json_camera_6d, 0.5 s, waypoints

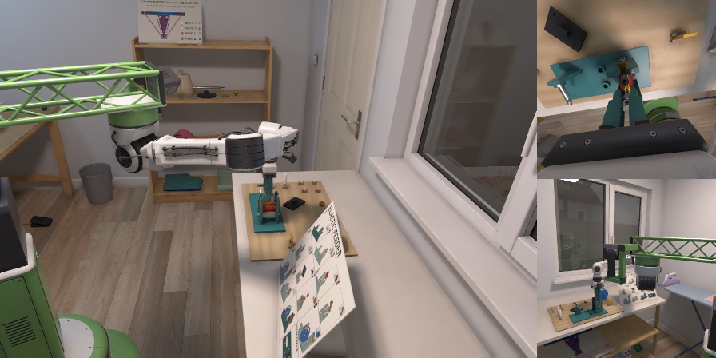R -3 40 1406, -3 88 47, 12 47 -87, 14. Base. Camera 1659, 3 -88 -47
{"arm": {"position": [-0.003, 0.040, 1.406], "rotation": [0.992, -0.030, 0.125, 0.124, 0.470, -0.874], "gripper": 0.014}, "base": [0.000, 0.000, 0.000]}

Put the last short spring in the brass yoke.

{"arm": {"position": [-0.004, 0.050, 1.410], "rotation": [0.992, -0.030, 0.125, 0.124, 0.470, -0.874], "gripper": 0.008}, "base": [0.000, 0.000, 0.000]}
